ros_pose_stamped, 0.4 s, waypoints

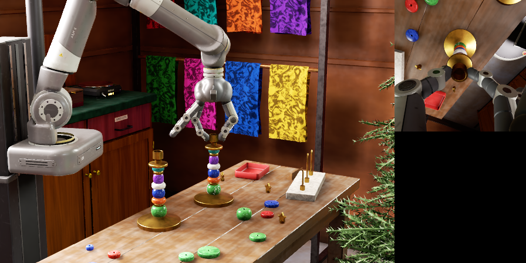R 535 110 214, 0 0 -100, -99 -16 0, 23, tips 0 -26 175, 30 120 161, 0 21 178, -30 116 164. Camera 934 -1740 669, -23 95 -23, 97 24 0
pose: {position: {x: 0.5347, y: 0.1100, z: 0.2140}, orientation: {x: -0.762, y: 0.648, z: -0.001, w: 0.001}}
gripper: {position: 0.0233}
thumb: {thumb_x: 0.0000, thumb_y: -0.0257, thumb_z: 0.1752}
index: {index_x: 0.0303, index_y: 0.1205, index_z: 0.1607}
middle: {middle_x: 0.0000, middle_y: 0.0209, middle_z: 0.1776}
ring: {ring_x: -0.0303, ring_y: 0.1165, ring_z: 0.1640}

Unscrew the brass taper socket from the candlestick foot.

pose: {position: {x: 0.5351, y: 0.1089, z: 0.2135}, orientation: {x: -0.905, y: 0.425, z: -0.001, w: 0.001}}
gripper: {position: 0.0083}
thumb: {thumb_x: 0.0000, thumb_y: -0.0117, thumb_z: 0.1712}
index: {index_x: 0.0303, index_y: 0.1082, index_z: 0.1701}
middle: {middle_x: 0.0000, middle_y: 0.0003, middle_z: 0.1690}
ring: {ring_x: -0.0303, ring_y: 0.1086, ring_z: 0.1691}
